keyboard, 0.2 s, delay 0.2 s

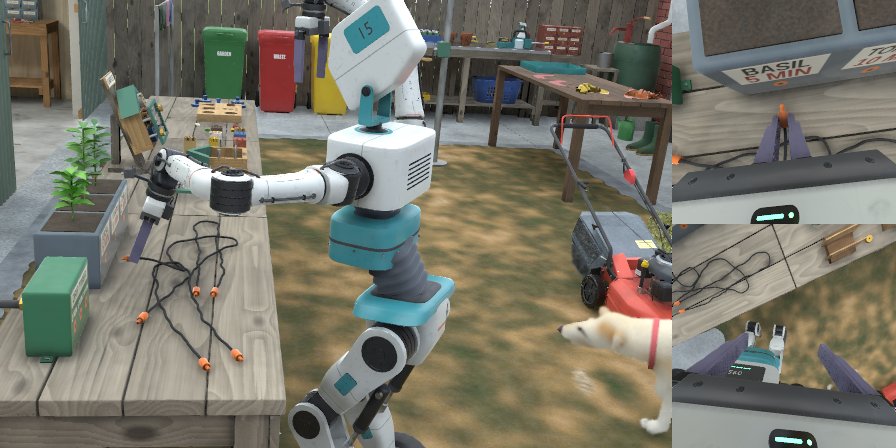R -55 305 2280, 0 100 0, 43 0 90, 128. L -455 717 1831, -34 94 -3, -11 -1 99, 14. Base. Camera 775, 2 31 95, 100 -6 0

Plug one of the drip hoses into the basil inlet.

L> a11 x14
